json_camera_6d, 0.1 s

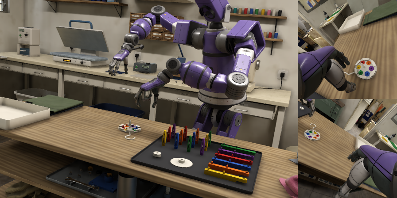R -167 -153 1843, -9 97 22, -55 13 -82, 96, tips 15 -12 123, 21 106 124, 4 106 125, -13 107 122. L -11 27 1485, -12 96 24, 97 6 24, 54, tips 15 -12 125, 24 -82 126, 6 -80 125, -10 -40 66. Base. Camera 489, 9 -97 -22
{"right": {"position": [-0.167, -0.153, 1.843], "rotation": [0.829, 0.197, -0.524, -0.552, 0.134, -0.823], "gripper": 0.096, "thumb": [0.015, -0.012, 0.123], "index": [0.021, 0.106, 0.124], "middle": [0.004, 0.106, 0.125], "ring": [-0.013, 0.107, 0.122]}, "left": {"position": [-0.011, 0.027, 1.485], "rotation": [-0.219, -0.265, 0.939, 0.968, 0.061, 0.243], "gripper": 0.054, "thumb": [0.015, -0.012, 0.125], "index": [0.024, -0.082, 0.126], "middle": [0.006, -0.080, 0.125], "ring": [-0.010, -0.040, 0.066]}, "base": [0.000, 0.000, 0.000]}

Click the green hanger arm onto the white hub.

{"right": {"position": [-0.167, -0.153, 1.843], "rotation": [0.829, 0.197, -0.523, -0.552, 0.134, -0.823], "gripper": 0.096, "thumb": [0.015, -0.012, 0.123], "index": [0.021, 0.106, 0.124], "middle": [0.004, 0.106, 0.125], "ring": [-0.013, 0.107, 0.122]}, "left": {"position": [0.028, 0.035, 1.470], "rotation": [-0.012, -0.253, 0.967, 0.994, 0.100, 0.039], "gripper": 0.040, "thumb": [0.015, -0.021, 0.125], "index": [0.024, -0.077, 0.126], "middle": [0.006, -0.075, 0.125], "ring": [-0.010, -0.040, 0.066]}, "base": [0.000, 0.000, 0.000]}
